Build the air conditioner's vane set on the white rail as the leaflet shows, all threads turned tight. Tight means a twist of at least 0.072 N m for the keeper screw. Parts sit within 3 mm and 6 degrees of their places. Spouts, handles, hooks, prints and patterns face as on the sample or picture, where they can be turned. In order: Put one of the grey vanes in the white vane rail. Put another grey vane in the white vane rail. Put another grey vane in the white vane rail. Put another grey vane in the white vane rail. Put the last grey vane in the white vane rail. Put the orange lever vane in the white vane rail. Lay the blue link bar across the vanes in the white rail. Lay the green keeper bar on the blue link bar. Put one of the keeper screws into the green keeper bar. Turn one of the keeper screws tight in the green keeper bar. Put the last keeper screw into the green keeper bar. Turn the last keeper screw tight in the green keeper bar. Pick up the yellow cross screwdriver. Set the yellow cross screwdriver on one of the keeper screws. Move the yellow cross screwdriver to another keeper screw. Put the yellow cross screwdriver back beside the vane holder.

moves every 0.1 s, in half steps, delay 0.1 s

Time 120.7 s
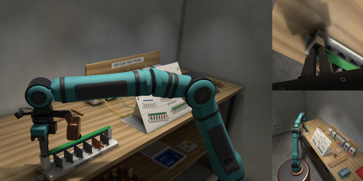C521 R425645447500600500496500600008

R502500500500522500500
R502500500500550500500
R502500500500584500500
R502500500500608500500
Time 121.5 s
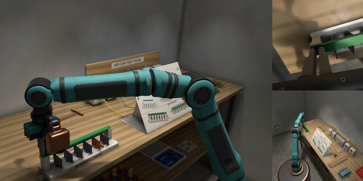C521 R425645447500600500578500562008

R504500500500630500500
R504500501500630500500
R504500501500628500500
R504498502500628500500
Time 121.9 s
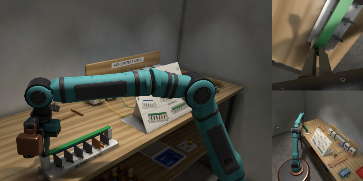C521 R424645447500600500599500487008

R504498501500628500500
R505498502502630499500
R506498501502630499500
R504498501501630499500
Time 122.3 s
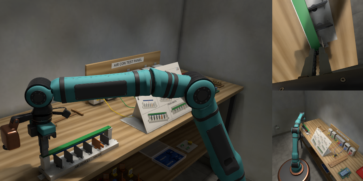C521 R424645447500600500560500420008

R506498501500628500500
R506498500502628501500
R506498501502630498500
R506498500502630498500
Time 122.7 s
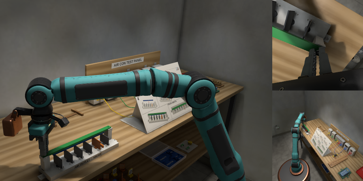C521 R424645447499600500484500401008

R506498500499630498500
R506498499500628500500
R506498501500628497500
R506498500500628497500
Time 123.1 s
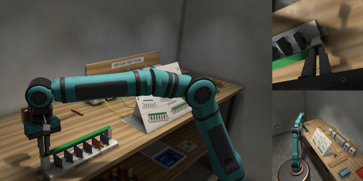C521 R424645447499600500418499443008

R505498498499630497500
R504496499501630498500
R504496498500630498500
R504494500500628498500
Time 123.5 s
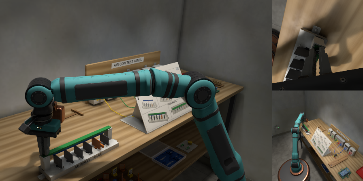C521 R424645447500600500402500520008

R504492499499626498500
R503492498500612500500
R504492499500592500500
R504492498500558500500
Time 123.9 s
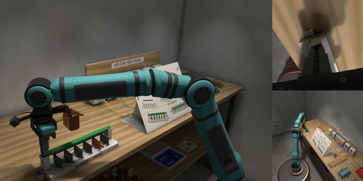C521 R425645447500600500443500582008

R503492499498528499500
hold
hold
R503492499499476502510
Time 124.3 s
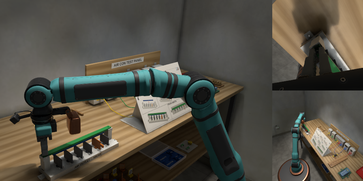C521 R425645447501600500459501591008

R503492499499450502508
R503492499500416500500
R502498501500394500500
R503500500500378500500
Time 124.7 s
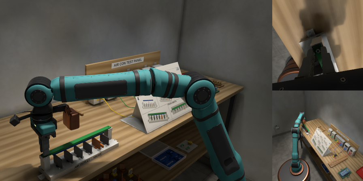C521 R425644447501600500430501571016

R503498500498374501500
R504498500501372502500
R503498501501372502500
R504498500500372502500
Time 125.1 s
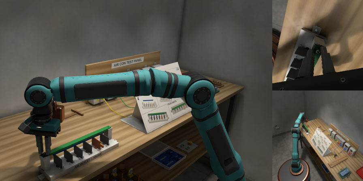C521 R425644447500600500400500501016

R502496500500372500500
R502498499500372500500
R503498499500372500500
R503498500499372502500
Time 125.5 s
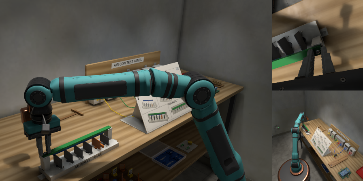C521 R425644447501600500430501428016

R503496500498372501500
R503496501498372501500
R502498499498372501500
R504498500500372500500
